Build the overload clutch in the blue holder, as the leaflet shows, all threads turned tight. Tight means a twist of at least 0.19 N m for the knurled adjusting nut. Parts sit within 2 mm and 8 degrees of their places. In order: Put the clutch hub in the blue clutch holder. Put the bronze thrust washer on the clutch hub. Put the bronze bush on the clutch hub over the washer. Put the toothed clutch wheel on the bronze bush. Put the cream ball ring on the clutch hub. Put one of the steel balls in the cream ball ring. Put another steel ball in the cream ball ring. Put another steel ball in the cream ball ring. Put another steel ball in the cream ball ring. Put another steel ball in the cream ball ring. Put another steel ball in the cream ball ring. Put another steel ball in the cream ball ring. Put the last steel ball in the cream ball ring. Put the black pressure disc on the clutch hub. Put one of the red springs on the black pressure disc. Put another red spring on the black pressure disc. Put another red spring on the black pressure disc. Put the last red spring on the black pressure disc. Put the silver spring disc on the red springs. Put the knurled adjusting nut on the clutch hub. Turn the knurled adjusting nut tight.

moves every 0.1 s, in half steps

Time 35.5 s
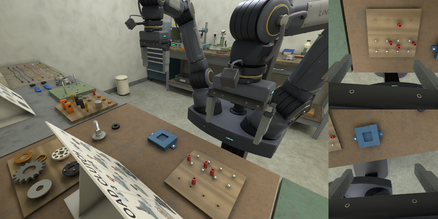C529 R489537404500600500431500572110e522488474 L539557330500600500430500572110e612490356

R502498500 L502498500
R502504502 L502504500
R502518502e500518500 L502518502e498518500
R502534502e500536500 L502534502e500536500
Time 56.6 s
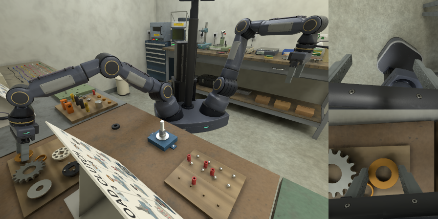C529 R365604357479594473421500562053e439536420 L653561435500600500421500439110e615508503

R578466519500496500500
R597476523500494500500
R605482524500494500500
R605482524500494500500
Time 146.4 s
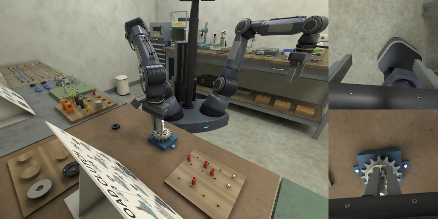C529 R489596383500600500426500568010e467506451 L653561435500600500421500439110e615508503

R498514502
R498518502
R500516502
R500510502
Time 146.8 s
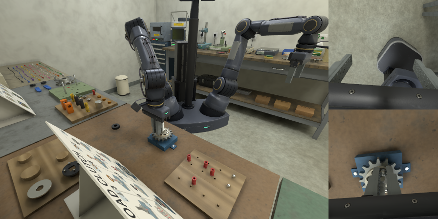C529 R489600383500600499426500568010e467506450 L653561435500600500421500439110e615508503

R500506502
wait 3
R500498502500500500510
R500498502500500500508
hold
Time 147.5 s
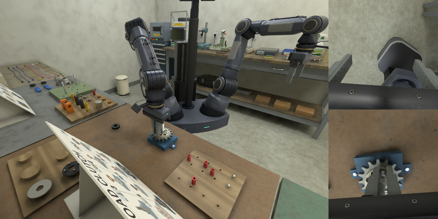C529 R489601383500600500426500568010e467506449 L653561435500600500421500439110e615508503

hold
hold
hold
R500486500
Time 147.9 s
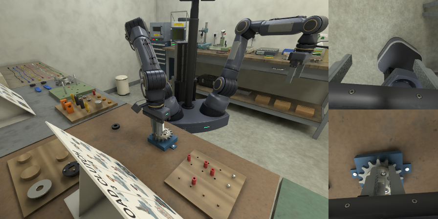C529 R489601383500600500426500568018e467506449 L653561435500600500421500439110e615508503

R500460500
R502436498
R507424495500496500500
R526430483500490500500
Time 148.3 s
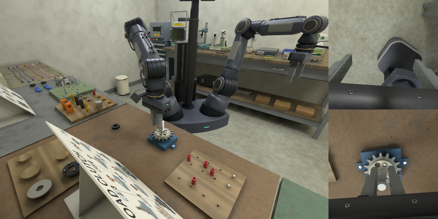C529 R490588382500600499426500567018e466506453 L653561435500600500421500439110e615508503

R551452464500482500500
R568480451500474500500
R580506443500470500500
R582520442500470500500
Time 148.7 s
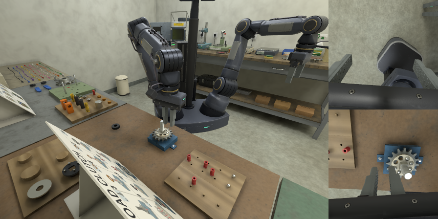C529 R502582374500600499416500555018e473506442 L653561435500600500421500439110e615508503

R580524443500470500500
R580526443500470500500
R580526443500470498500
R580524443498468498500
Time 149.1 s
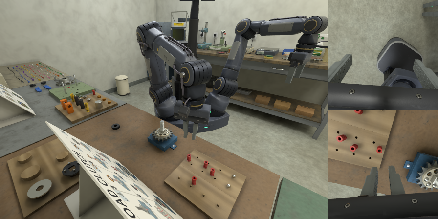C529 R522589359500600501405500531018e485511425 L653561435500600500421500439110e615508503

R577524445498470500500
R580524443498470500500
R580524441498470500500
R578524443498470500500
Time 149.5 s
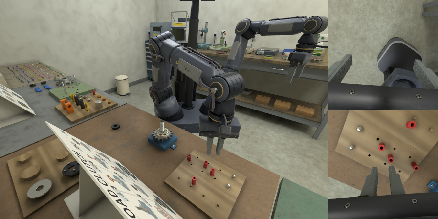C529 R540594346500600500400500508018e498520410 L653561435500600500421500439110e615508503

R577524447500470500500
R563528454500476498500
R541534470498484498500
R517528485498492500500
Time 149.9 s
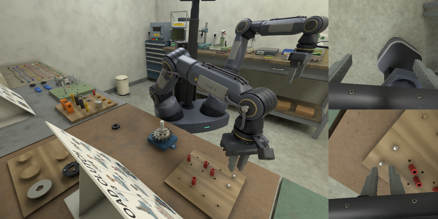C529 R554601336500600501400500490018e510532400 L654561435500600500421500439110e615509503

hold
hold
R498498502
hold
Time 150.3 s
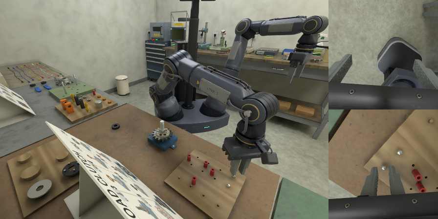C529 R555603335500600500401500489018e511533399 L653561435500600500421500439110e615509503

R498508502498500498505
R495522503
R495530503
R497530503
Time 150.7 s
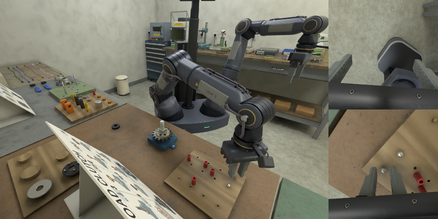C529 R555607336501600500401501489023e510533399 L653561435500600500421500439110e615509503

R500520502
hold
R498500502
hold
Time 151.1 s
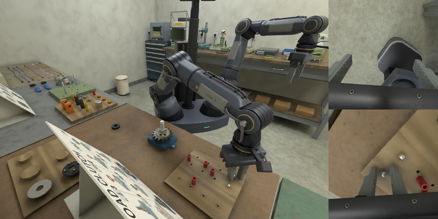C529 R555610336501600500401501489023e510534399 L653561435500600500421500439110e615508503

hold
hold
hold
R498498502500500500484
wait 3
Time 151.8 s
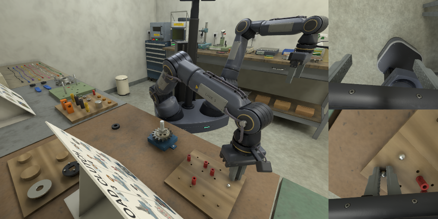C529 R555610336501600500401501489010e510534399 L653561435500600500421500439110e615508503

hold
hold
R497484503
R492460507
R475448521
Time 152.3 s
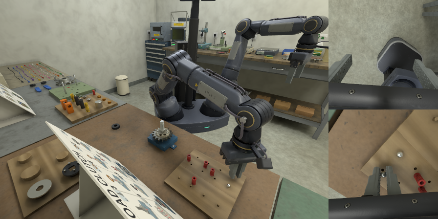C529 R554606336501600500401501489010e510532400 L654561435500600500421500439110e615508503

R448456542
R427468556500502500500
R417480562
R416484566
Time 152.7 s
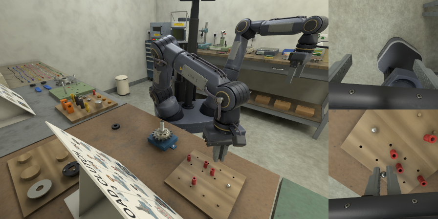C529 R542599345501600499401501490010e497520410 L653561435500600500421500439110e615508503

R419486565
R419486563502502500500
R415486566
R417486564
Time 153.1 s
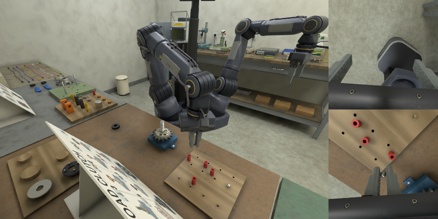C529 R522596361501600500400501490010e482511424 L653561435500600500421500439110e615508503

R417484564500502502500
R419486563
R421486563
R432496553
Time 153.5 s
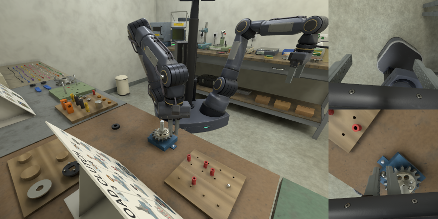C529 R504593375500600499400500491010e471507441 L653561435500600500421500439110e615508503

R453512537502502500500
R475518519
R492510509
hold
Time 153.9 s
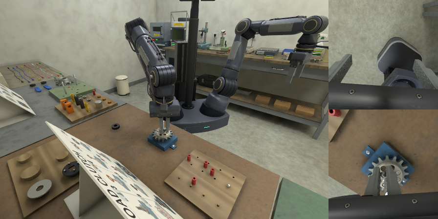C529 R498596380500600500400500492010e468506446 L653561435500600500421500439110e615508503

hold
hold
R498500500500498500500
R498502500
R498506500
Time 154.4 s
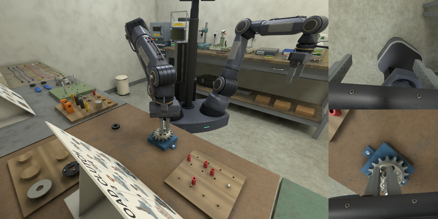C529 R498596380500600500400500491010e468506446 L653561435500600500421500439110e615508503

R498510502
R500514502
R500518502
R500516502
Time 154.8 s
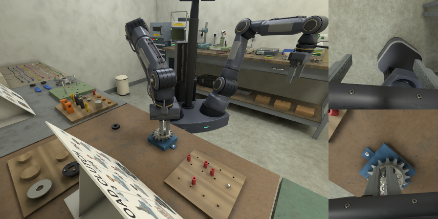C529 R498598380500600500400500491010e469507444 L653561435500600500421500439110e615508503

R498510502
R498504502
R500502502
hold
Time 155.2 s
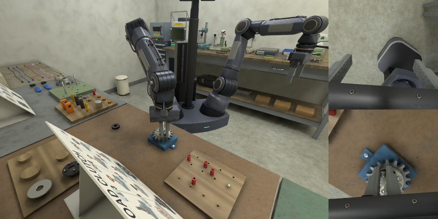C529 R497601380500600500400500491010e469507444 L653561435500600500421500439110e615508503

hold
R500498502500500500510
R500498502500500500508
hold
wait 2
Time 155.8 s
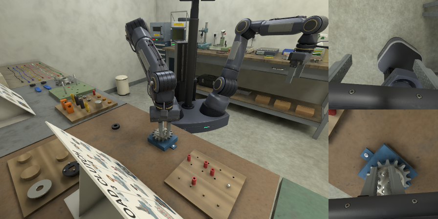C529 R497601380500600500400500491018e469507444 L653561435500600500421500439110e615508503

hold
R500496500
R508480491
R521466480
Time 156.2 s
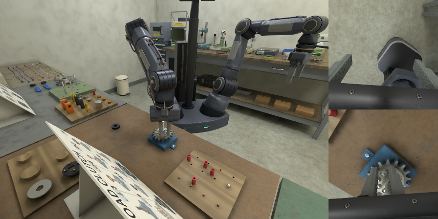C529 R498600380500600500400500491018e469507443 L653561435500600500421500439110e615508503

R539478459500502500500
R558494439500504500500
R566504428500504500500
R569504427500504500500
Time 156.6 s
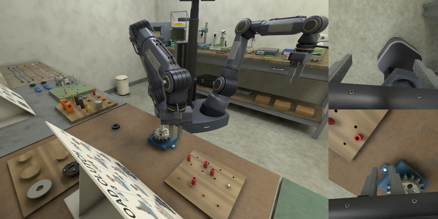C529 R510596367500600500400500494018e476509431 L653561435500600500421500439110e615508503

R568504429498504500500
R568502431498504500500
R568502429498504500500
R566504428498504500500
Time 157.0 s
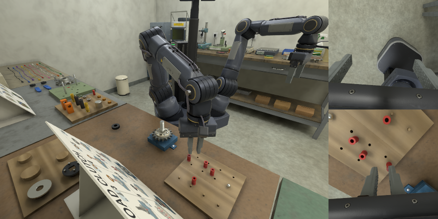C529 R525597350500600500400500497018e488516416 L653561435500600500421500439110e615508503

R566504428500504500500
R566502430500504498500
R566502430498504498500
R561506433498504500500
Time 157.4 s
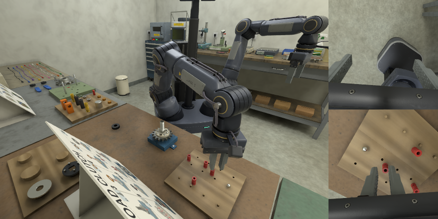C529 R540598335500600501400500500018e502528402 L653561435500600500421500439110e615509503

R545516450
R527526471498502500500
R508516490
R500504498
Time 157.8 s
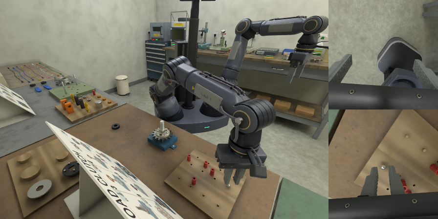C529 R547603327500600501400500502018e510538396 L653561435500600500421500439110e615509503

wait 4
R498498502
hold
hold
R498514502500500500505
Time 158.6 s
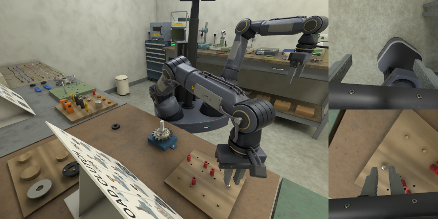C529 R547603327500600500400500502018e510538396 L653561435500600500421500439110e615509503

R497530503
R497534503
R498526502
R498514502
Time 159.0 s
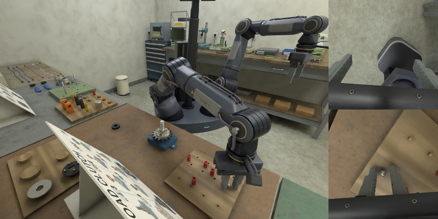C529 R547609327500600500400500502023e510539395 L653561435500600500421500439110e615509503

hold
hold
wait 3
R500498502498500500484
hold
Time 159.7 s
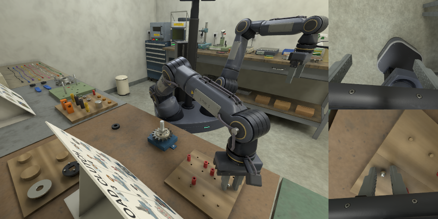C529 R547610327500600499400500502023e509538395 L653561435500600500421500439110e615509503

hold
hold
hold
hold
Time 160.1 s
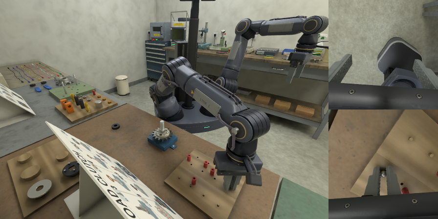C529 R547610327500600499400500502010e509538395 L653561435500600500421500439110e615509503

R495484505
R490458508500502498500
R474448525500504498500
R449456548500508500500
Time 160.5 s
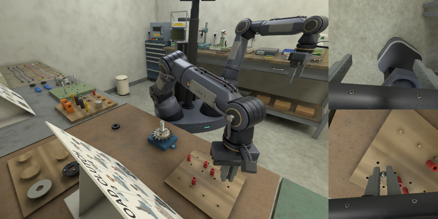C529 R543602331501600499400501504010e507533398 L654561435500600500421500439110e615509503

R431470567500512500500
R423478576500512500500
R423484576502512500500
R423486576502514500500
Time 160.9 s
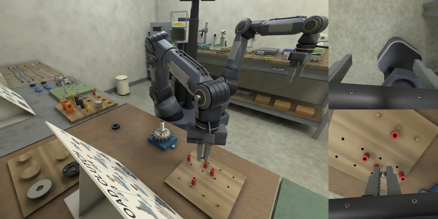C529 R527597347500600499401501513010e493518412 L653561435500600500421500439110e615508503

R421486575500514500500
R421484575500512500500
R425484576502512500500
R425486576502512500500
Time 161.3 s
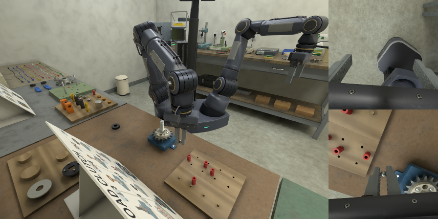C529 R510594364501600499403501523010e480510428 L653561435500600500421500439110e615508503

R420486577502512500500
R425486574502512500500
R438496560500512502500
R454512543500508502500
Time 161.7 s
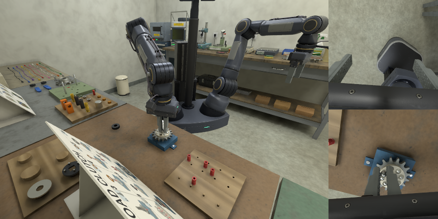C529 R495593378500600499405501532010e469506445 L653561435500600500421500439110e615508503

R474518525502504500500
R490510510
hold
hold
hold
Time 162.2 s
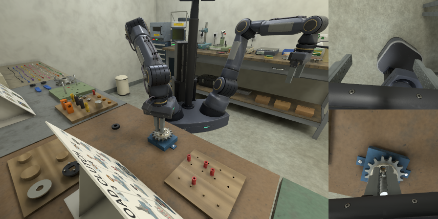C529 R493595380500600500406500533010e468506448 L653561435500600500421500439110e615508503

hold
R502500500
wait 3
R498500502
R498502502
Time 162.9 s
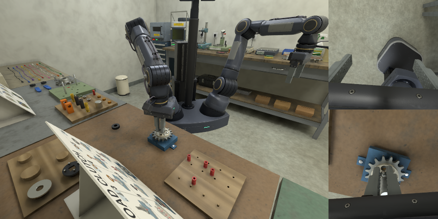C529 R493595380500600500405500533010e468506447 L653561435500600500421500439110e615508503

R498510502
R498516502
R500516502
R500512502
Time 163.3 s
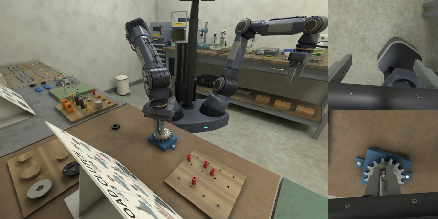C529 R493598380500600500405500533010e468506446 L653561435500600500421500439110e615508503

hold
hold
hold
R500500502498500500540
R500500502498500500540
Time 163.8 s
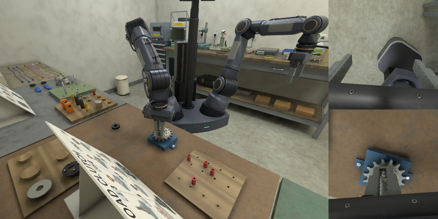C529 R493599380500600500406500533010e468506446 L653561435500600500421500439110e615508503

R500498502500500500540
R500498502500500500540
R500498500500500500540
R500500500500500500540
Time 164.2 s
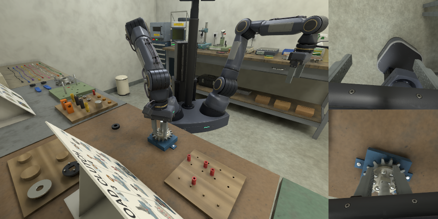C529 R493599380500600499406500533040e468506446 L653561435500600500421500439110e615508503

R500500502500500500537
hold
hold
hold
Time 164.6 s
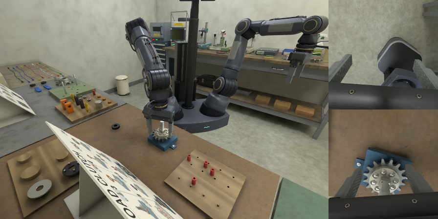C529 R493599380500600500406500533077e468506446 L653561435500600500421500439110e615508503

R498482502
R498454502
R486434507
R468428516
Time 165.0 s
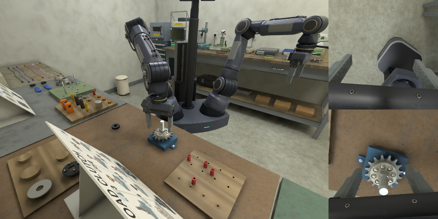C529 R492591380500600499406500533077e467506450 L653561435500600500421500439110e615508503

R441444528
R416476539500502500500
R401500544
R396510545
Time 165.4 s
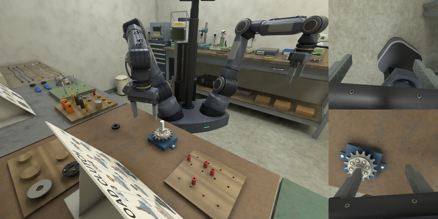C529 R475584388501600499406501534077e461507463 L653561435500600500421500439110e615508503

R398512546502502500500
R398512546
R401512544500502502500
R399512544500502502500
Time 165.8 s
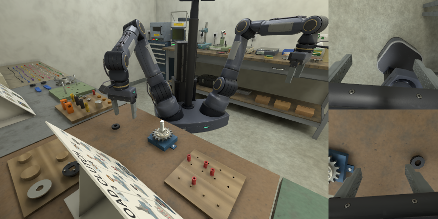C529 R452587398501600499406501535077e460508473 L653561435500600500421500439110e615508503

R398512536
R393514522500504500500
R400516497
R405518466502504502500
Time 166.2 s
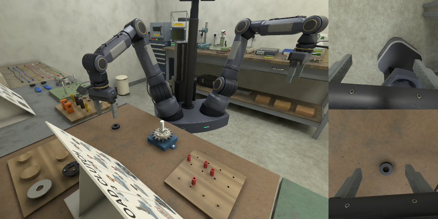C529 R432589403501600499407501537077e462507469 L653561435500600500421500439110e615508503

R424516435
R448514409500502502500
R473512394
R489510387
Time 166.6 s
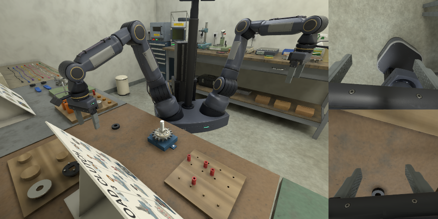C529 R417593387500600500408500538077e464509441 L653561435500600500421500439110e615508503

R499508387500502500500
R503508388
R503508390498502502500
R501508390
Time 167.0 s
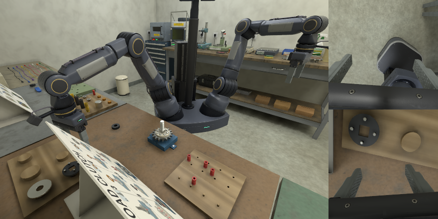C529 R417595359500600500408500539077e464519419 L653561435500600500421500439110e615508503

R503514411
R503526439
R500524469
R501512488
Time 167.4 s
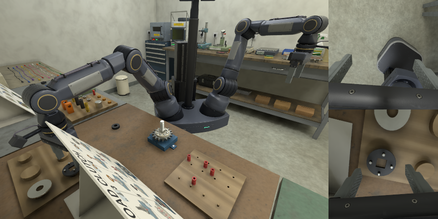C529 R417600345500600500408500540077e462529407 L653561435500600500421500439110e615508503

hold
hold
hold
hold
R502514500
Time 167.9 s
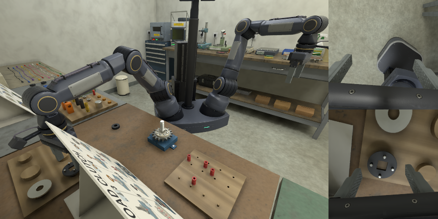C529 R417600344500600500408500540077e462529407 L653561435500600500421500439110e615508503

R504530499500502498500
R502532500
R500526502
R502514502
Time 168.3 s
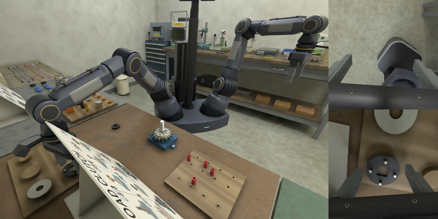C529 R417607344501600500409501540077e462531406 L653561435500600500421500439110e615508503

hold
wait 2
R500498502500500500477
hold
hold
